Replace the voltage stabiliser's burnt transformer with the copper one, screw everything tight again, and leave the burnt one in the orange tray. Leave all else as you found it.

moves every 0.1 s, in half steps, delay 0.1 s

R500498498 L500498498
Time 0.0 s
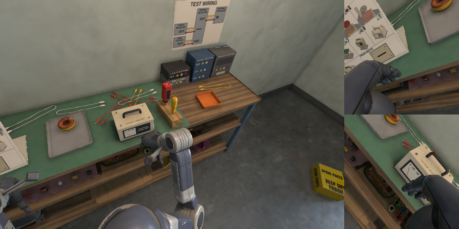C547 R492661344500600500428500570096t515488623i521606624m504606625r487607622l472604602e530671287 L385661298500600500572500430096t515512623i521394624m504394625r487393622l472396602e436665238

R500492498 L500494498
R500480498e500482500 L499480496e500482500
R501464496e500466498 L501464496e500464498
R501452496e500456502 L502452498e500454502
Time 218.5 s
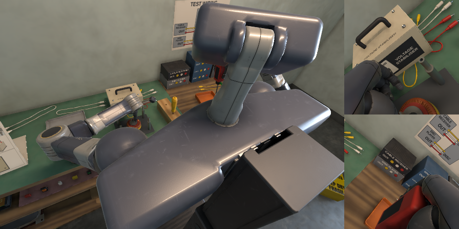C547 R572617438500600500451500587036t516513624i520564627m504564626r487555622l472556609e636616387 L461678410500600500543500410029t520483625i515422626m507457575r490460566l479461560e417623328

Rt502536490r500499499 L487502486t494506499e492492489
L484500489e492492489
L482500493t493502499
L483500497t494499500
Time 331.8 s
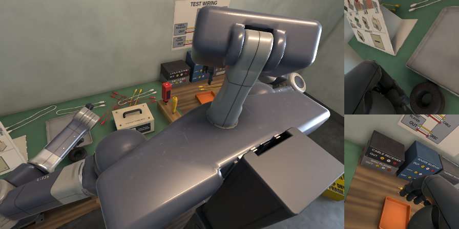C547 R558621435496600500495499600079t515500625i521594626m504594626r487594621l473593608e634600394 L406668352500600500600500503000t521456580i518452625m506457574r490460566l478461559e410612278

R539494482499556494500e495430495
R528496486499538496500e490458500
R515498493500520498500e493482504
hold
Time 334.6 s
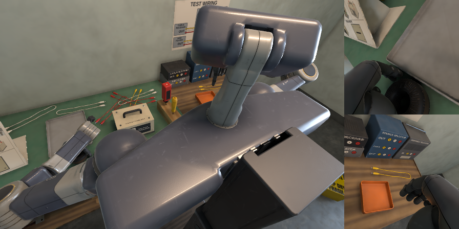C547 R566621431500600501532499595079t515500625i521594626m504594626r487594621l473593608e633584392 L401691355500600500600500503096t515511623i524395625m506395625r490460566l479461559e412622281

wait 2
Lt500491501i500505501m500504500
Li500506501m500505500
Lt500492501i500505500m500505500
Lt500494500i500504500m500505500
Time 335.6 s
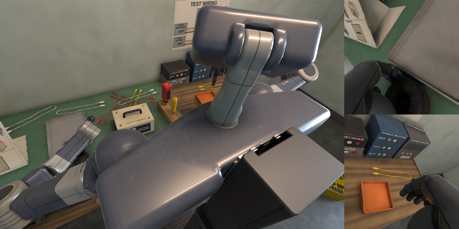C547 R566621431500600501532499595079t515500625i521594626m504594626r487594621l473593608e633585392 L401691355500600500600500503081t515501624i523407626m506405625r490460566l479461559e412622281

Li500504500m500505500
Li500504500m500505500
Li500504500m500505500
Lt500498500i500499500m500501500
Lt500484501i500505500m500506499r500500499l500499499
Lt501469500i499512500m500512499r500500497l501500497
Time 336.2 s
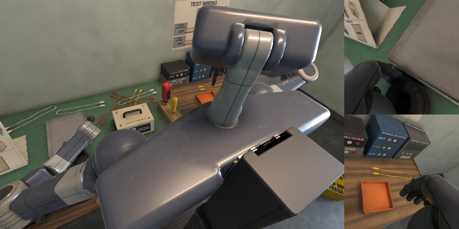C547 R566621431500600501532499595079t515500625i521594626m504594626r487594621l473593608e633585392 L401691355500600500600500503076t515502624i524411626m506411625r490460566l479461559e412622281

Lt502459496i499518499m500518497l501500497
Lt502461496i499518499r500500497l501499497
Li499519499m500519497r500500497l501499497
Lr500500497
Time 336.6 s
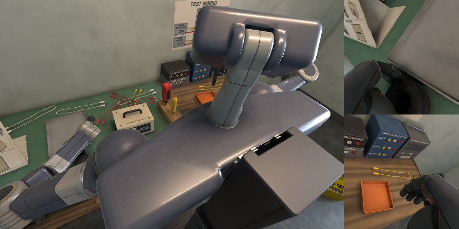C547 R566621431500600501532499595079t515500625i521594626m504594626r487594621l473593608e633585392 L401691355500600500600500503072t515499625i524412625m506411625r490460562l479460556e412622281

Lr500500497l500500498
L500494500
L500468500r500499497l500500498
L500436500
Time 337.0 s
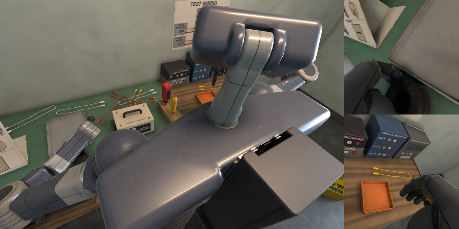C547 R566621431500600501532499595079t515500625i521594626m504594626r487594621l473593608e633585392 L401690355500600500600500503072t515499625i524412626m506411625r490460559l479460553e412622281

L502414500e489458496
L506404501r499499499l500499499e487454498
L509402504500504500500e490458500
L512406510500508500500e491458504
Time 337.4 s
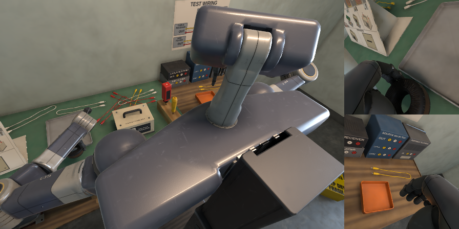C547 R566620431500600501532499595079t515500625i521594626m504594626r487594621l473593608e633585392 L401675355500600500600500503072t515498625i524412626m506411625r490459557l479460552e410615280

L516414519500514500500t503462496i498519499r500499499l500499499e490456512
L522420526500520500500e491460516
L527428531500526500500e494466522
L532436536500530500500e492468520
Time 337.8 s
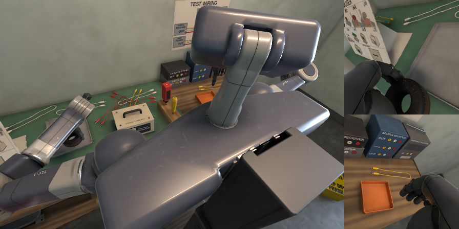C547 R566620431500600501532499595079t515500625i521594626m504594626r487594621l473593608e633584392 L405654360500600500600500490072t516498625i524412626m506411625r490458556l478458551e408604283

L535442542502534500500e495470524
L538444545502536500500e495474527
L538446547500536502500e496474529
L540454547500536500500e497478535
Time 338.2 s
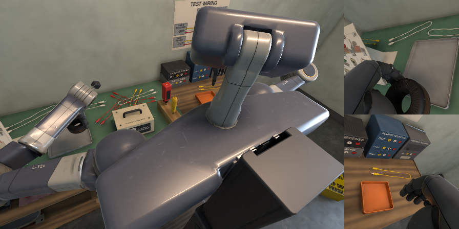C547 R566620431500600501532499595079t515500625i521594626m504594626r487594621l473593608e633584392 L412644369500600500595500468072t516498625i524412626m506411625r490458556l478458551e407599287

L540454549500536500500e497480535
L541454551502534500500e497482537
L544462554502534500500e499488543
L548466558502536500500e502486551
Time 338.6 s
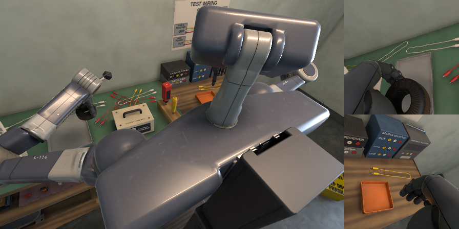C547 R566621431500600501532499595079t515500625i521594626m504594626r487594621l473593608e633585392 L422634381500600500581500441072t516498625i524412626m506411625r490458556l478458551e407594298

L551470563500536500500e504488558
L554474567500536500500e504494560
L557480568500536500500e509494565
L557484570502534502500e511498565
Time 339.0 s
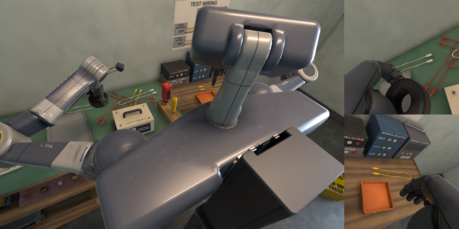C547 R566621431500600501532499595079t515500625i521594626m504594626r487594621l473593608e633585392 L431629394500600500564500423072t516498625i524412626m506411625r490458556l478458551e408593307

L557486572502534500500e515498566
L557488572502536500500e520502567
L557486572502536500500e521502563
L559486570502536500500e525504564
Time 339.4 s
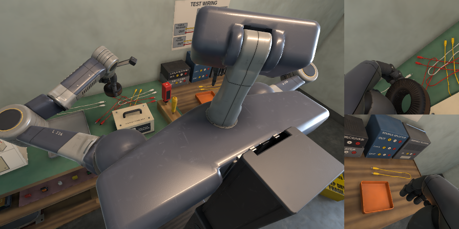C547 R566621431500600501532499595079t515500625i521594626m504594626r487594621l473593608e633585392 L446627413500600500538500407072t516498625i524412626m506411625r490458556l478458551e412593326

L559488570500536500500e532502569
L557488572500534500500e536500566
L555488571502534500500e540504565
L554486567502534500500t501462496r500499500e541508559
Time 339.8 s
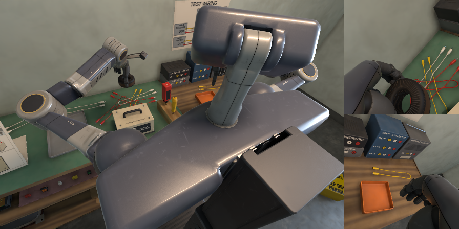C547 R566621431500600501532499595079t515500625i521594626m504594626r487594621l473593608e633585392 L458626429500600499512499401072t516498625i524412626m506411625r490458556l478458551e420593340

L549488560502530500500e541502553
L543488551502526500500
L533488540502520500500
L526490529502516500500
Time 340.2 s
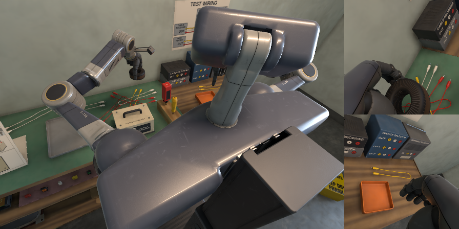C547 R566621431500600501532499595079t515500625i521594626m504594626r487594621l473593608e633585392 L469624442500600500489500401072t516498625i524412626m506411625r490457556l478458551e429594351

L515494515502510500500
L507492507502506500500
L502492502
hold
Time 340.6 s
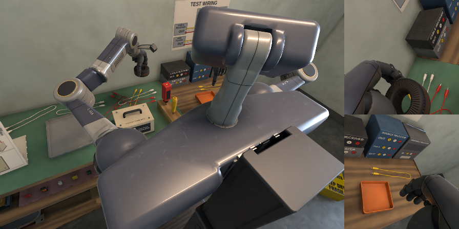C547 R566621431500600501532499595079t515500625i521594626m504594626r487594621l473593608e633585392 L472624447500600500482500402072t516498625i524412626m506411625r490457556l478458551e432594354

hold
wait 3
L499494494
hold
hold
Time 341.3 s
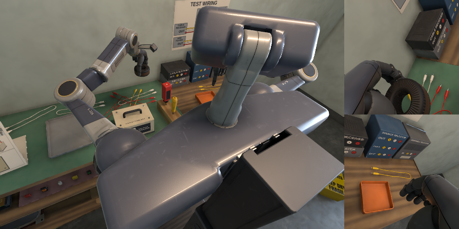C547 R566621431500600501532499595079t515500625i521594626m504594626r487594621l473593608e633585392 L472624446500600500482500402072t516498625i524412626m506411625r490457556l478458551e432594354

hold
Re496510509
Re491526518
Re487540525
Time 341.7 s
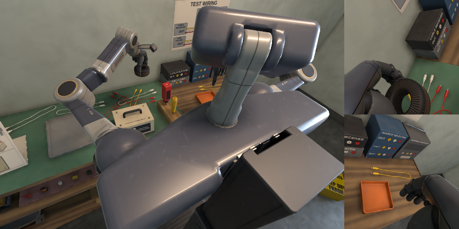C547 R566621431500600500532500595079t515500625i521594626m504594626r487594621l473593608e633586392 L472624446500600500482500402072t516498625i524412626m506411625r490457556l478458551e432594354

Re488534521
hold
L499492496
hold
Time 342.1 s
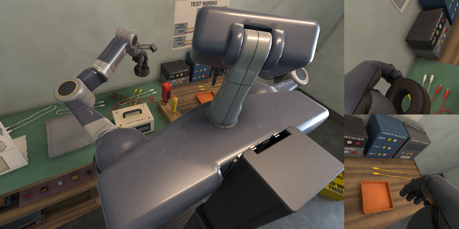C547 R566621431500600500532500595079t515500625i521594626m504594626r487594621l473593608e632592395 L472624447500600500482500402072t516498625i524412626m506411625r490457556l478458551e432594354

hold
hold
B500499499
B498492495
B496480487
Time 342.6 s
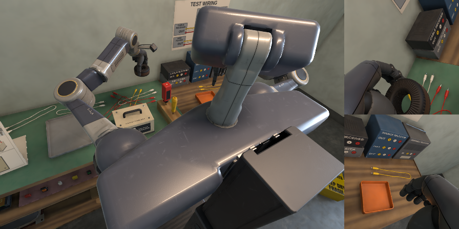C547 R566621431500600501532499595079t515500625i521594626m504594626r487594621l473593608e632592395 L472624447500600500482500402072t515498625i524412626m506411625r490457556l478458551e432594354

L507492496500500502500 B493468478
L516492501 B491458471
B489450466
B488446464
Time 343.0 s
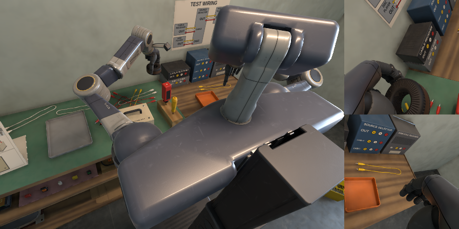C547 R590621433500600501539499592079t515500625i521594626m504594626r487594621l473593608e658592391 L498624455500600500475500403072t515498625i524412626m506411625r490457556l478458551e455594368

B487445463
R497496495500500500500 B488448465
B489454469
B492463475
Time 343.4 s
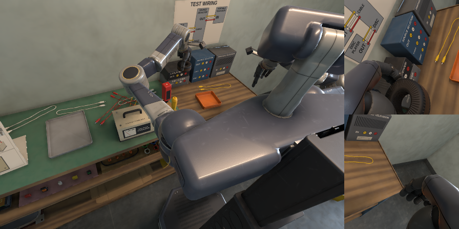C547 R629621433500600500549500587079t515500625i521594626m504594626r487594621l473593608e689592384 L539624465499600500464500407072t515498625i524412626m506411625r490457556l478458551e484594382

B494474482
B497487491
hold
hold
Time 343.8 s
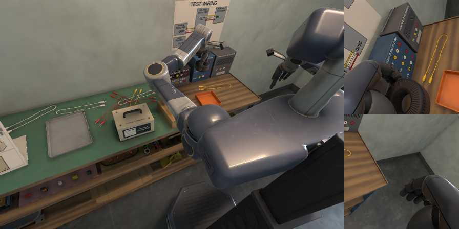C547 R644621431500600500553500585079t515500625i521594626m504594626r487594621l473593608e698591382 L556624467499600500460500408072t515498625i524412626m506411625r490457556l478458551e494594386

hold
hold
hold
hold
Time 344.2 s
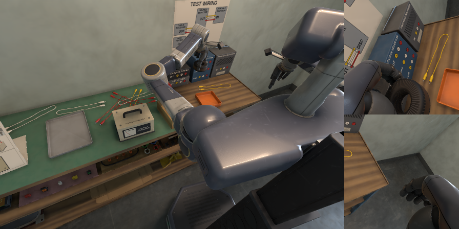C547 R642620431500600500553500585079t515500625i521594626m504594626r487594621l473593608e698592381 L553624467500600500461500408072t515498625i524412626m506411625r490457556l478458551e494594386

hold
hold
L518524498
L545554501
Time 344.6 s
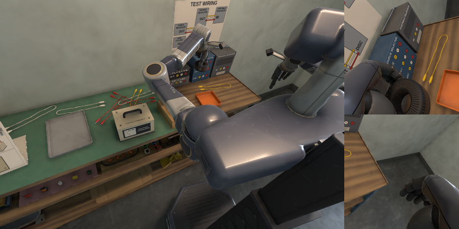C547 R643621431500600500553500585079t515500625i521594626m504594626r487594621l473593608e699592381 L554624467500600500460500408072t515498625i524412626m506411625r490457556l478458551e494594386

L560570502
L556572503e531534514
L553576501e536534515
L551580502e537536513
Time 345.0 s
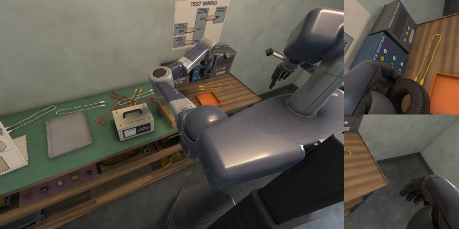C547 R643621431500600500553500585079t515500625i521594626m504594626r487594621l473593608e699592381 L567641469500600500460500408072t515498625i524412626m506411625r490457556l478458551e502603390

L545584501e535538509
L537586501e532542506
L528590498e529548502
L520590498e524544499
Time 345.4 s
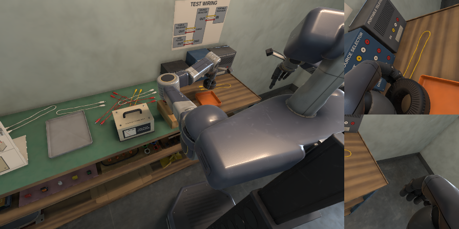C547 R643621431500600500553500585079t515500625i521594626m504594626r487594621l473593608e698592381 L577661470500600500460500408072t515498625i524412626m506411625r490457556l478458551e509613391

L510582498e520542496
L504572497e518536496
L500562498e515530495
L500552498e516526497
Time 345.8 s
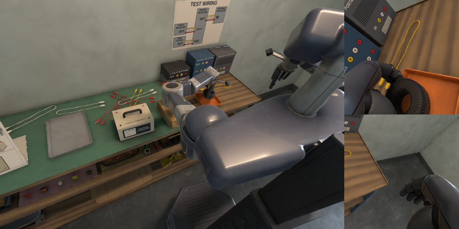C547 R643621431500600500553500585079t515500625i521594626m504594626r487594621l473593608e698592381 L579680470500600500460500408072t515498625i524412626m506411625r490457556l478458551e513621390

L499536496e512518498
L499522496e508512498
R499498496 L499510496e506506501
L499504496t503463496i497520499e506504501
